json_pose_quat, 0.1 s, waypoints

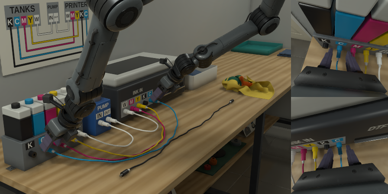R 540 -186 74, 64 0 -76, -1 -100 0, 42. L 544 413 74, 65 0 -76, 0 -100 -1, 42. Base. Camera -313 1140 570, 54 -79 -30, -82 -57 0
{"right": {"position": [0.540, -0.186, 0.074], "rotation": [0.001, 0.939, -0.003, 0.343], "gripper": 0.042}, "left": {"position": [0.544, 0.413, 0.074], "rotation": [0.003, -0.939, 0.002, -0.343], "gripper": 0.042}, "base": [0.000, 0.000, 0.000]}

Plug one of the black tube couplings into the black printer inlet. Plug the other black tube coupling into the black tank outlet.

{"right": {"position": [0.524, -0.198, 0.097], "rotation": [0.001, 0.940, -0.005, 0.341]}, "left": {"position": [0.527, 0.409, 0.098], "rotation": [0.001, -0.942, 0.004, -0.336]}}
